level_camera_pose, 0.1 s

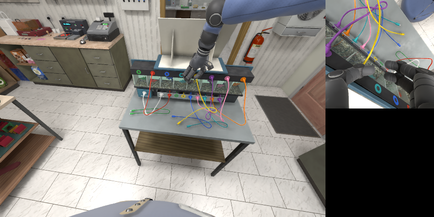R 183 435 647, -9 98 16, -84 1 -54, 21, tips 0 -23 158, 15 21 160, -15 21 160. Base. Camera 707, 0 73 68, 100 0 0
R546609412491598516416501446021t500500500i500500500m500500500 B500500500

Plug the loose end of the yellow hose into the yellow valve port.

R543612403488599511434500425021
